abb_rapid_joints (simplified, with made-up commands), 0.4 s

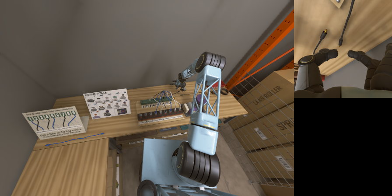R joints 15 65 9 80 146 -23 150, 895 -164 68, 26 -13 -96, 66 74 8, 26, tips 0 -26 158, 30 124 157, 0 23 160, -30 124 157. Torso joints 661. Base. Head 3 53. Camera 14 207 1004, 60 3 -80, 5 -100 0
MoveAbsJ [15.3,64.6,9.3,79.8,146.1,-23.0,149.7], v10, fine, tool0;
g_MoveTo 25.9;
Set_thumb [0.0,-25.8,157.8];
Set_index [30.3,124.3,156.9];
Set_middle [0.0,23.4,160.0];
Set_ring [-30.3,124.4,156.9];
Set_torso [661.0];
Set_base [0.0,0.0,0.0];
Set_head [3.1,53.0];

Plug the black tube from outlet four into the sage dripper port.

MoveAbsJ [14.2,68.0,7.5,78.2,145.3,-20.8,151.0], v150, fine, tool0;
Set_thumb [0.0,-26.6,158.1];
Set_index [30.3,124.4,156.9];
Set_middle [0.0,24.0,159.9];
Set_ring [-30.3,123.8,157.6];
